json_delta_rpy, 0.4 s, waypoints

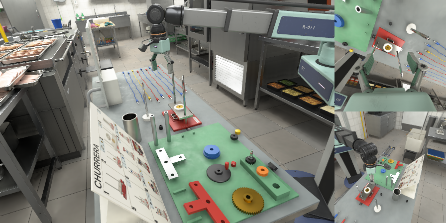R 775 117 285, 0 0 -100, 87 -49 0, 84. Base. Camera 543 965 568, 23 -84 -49, -97 -21 -9

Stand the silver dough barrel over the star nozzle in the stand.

{"arm": {"position": {"x": 97.3, "y": 108.1, "z": -88.4}, "rotation": {"roll": 0.0, "pitch": 0.0, "yaw": 0.5}}, "base": {"forward": 0.0, "left": 0.1, "turn_left": 0.0}}
